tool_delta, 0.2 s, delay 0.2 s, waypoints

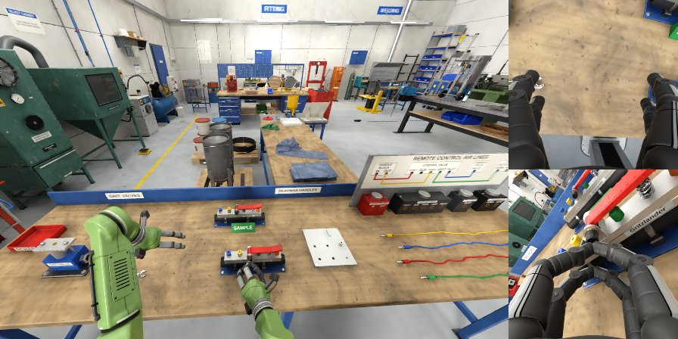R -25 652 343, -31 32 90, 71 70 -1, 0, tips 17 -4 144, 18 5 144, -18 5 145, -18 -4 145. L -339 574 379, 7 92 39, 98 -15 17, 126, tips 18 74 147, 18 -74 147, -18 -74 147, -18 74 147. Base. Camera 733, 0 53 85, 100 0 0

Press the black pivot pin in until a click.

R500500498501499500523t501485503i500516503m500514502r500485502 L503501503500500502500 B500500500
